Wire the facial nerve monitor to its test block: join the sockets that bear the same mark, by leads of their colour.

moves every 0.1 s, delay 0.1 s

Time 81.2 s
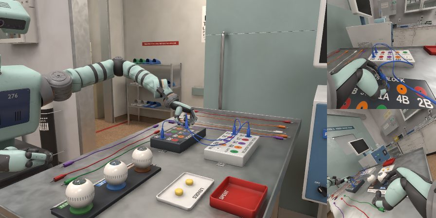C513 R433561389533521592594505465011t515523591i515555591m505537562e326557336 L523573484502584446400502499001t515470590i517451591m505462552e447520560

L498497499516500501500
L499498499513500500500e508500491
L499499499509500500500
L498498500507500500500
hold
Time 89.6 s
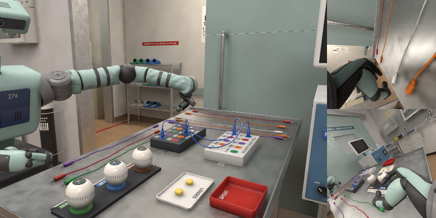C513 R433561390533521592594505465011t515523591i515555591m505537562e326557336 L521578573450581530448499415010t515477590i514444591m505463562e457528549

L497506501503498503500
L496511502504497505500
L496515502504497506500
L497515502503498504500
L497513501502498502500
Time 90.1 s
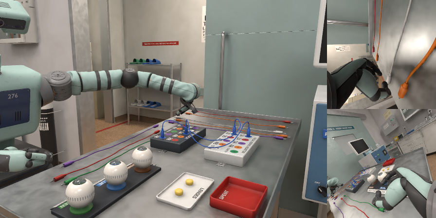C513 R433562389533521592594505465011t515523591i515555591m505537562e326557336 L520585575441574532452500413010t515477590i514444591m505463562e461534544

L497509501501499501500
L498505500
L498502499
hold
Li500500501
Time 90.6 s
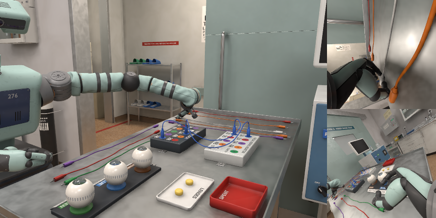C513 R433561389533521592594505465011t515523591i515555591m505537562e325557336 L519589575441574532452500412010t514476590i514444591m505463562e461537542

Lt500499501i500502501
Lt501495499i501505499
Lt502489496i502510496m500500497
Lt502487494i502512494
Lt501492497i501507497
Lt501495499i501504499m500500497
Lt501491496i501509496
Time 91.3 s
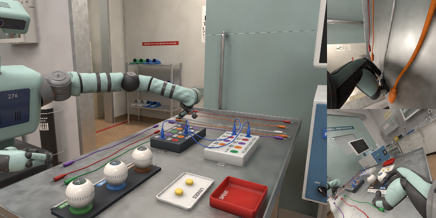C513 R433561389533521592594505465011t515523591i515555591m505537562e326557336 L519589575441574533452500412001t515470589i515449590m506463558e461537542

Lt502487493i503513493m500500497
Lt502487492i503514492
Lt502484491i503516491m500500498
Lm500500498
Lm500500498
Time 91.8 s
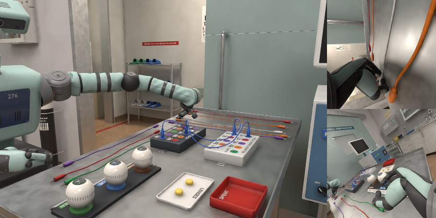C513 R433561389533521592594505465011t515523591i515555591m505537562e326557336 L519589575441574533452500412001t515470589i516450591m506463555e461537542

Lm500499498
L499493499499501499500
L499483498497503496500
L498473495495504492500t502486492i502514491
L497466489494505489500t502491495i501510494m500500499
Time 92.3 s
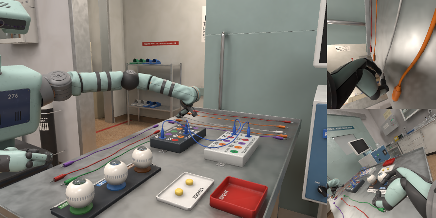C513 R433562390533521592594505465011t515523591i515555591m505537562e326557336 L520584574445577532450500414001t515469589i516450591m506462553e458530548

L498464483492506487500t502489494i502511493
L500465479490507486500t501487493i502513492
L501467476490508486500t501486492i500514491
L502469474490508486500t503485491i498515490m500500501
L502472473489507487500i500516489
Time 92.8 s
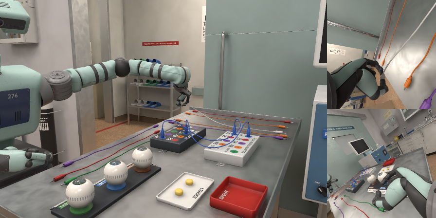C513 R433561390533521592594505465011t515523591i515555591m505537562e326557336 L521566561473594523437501422001t513469589i517450591m506462552e447518559

L502474472488507488500t504484490
L502476471488507488500
L502479470488508487500
L502483469488508488500
L502485469487507489500
